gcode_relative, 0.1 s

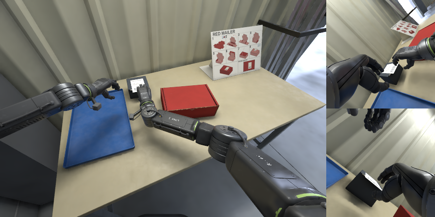R 671 120 867, 73 21 -64, 62 18 76, 29, tips 13 18 104, 17 61 105, 4 60 105, -10 61 102, -23 63 92. L 591 216 942, 42 -20 -88, -80 37 -47, 29, tips 13 -19 104, 18 -60 105, 3 -60 105, -11 -61 102, -23 -63 92. Base. Head 0 47. Camera 134 2 1335, 68 0 -73, 0 -100 0

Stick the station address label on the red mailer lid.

T1 G91 G1 X8.7 Y2.8 Z-2.3 A0.0 B0.0 C0.3 S29.2
T2 G91 G1 X0.0 Y0.0 Z0.0 A0.0 B0.0 C0.0 S29.1
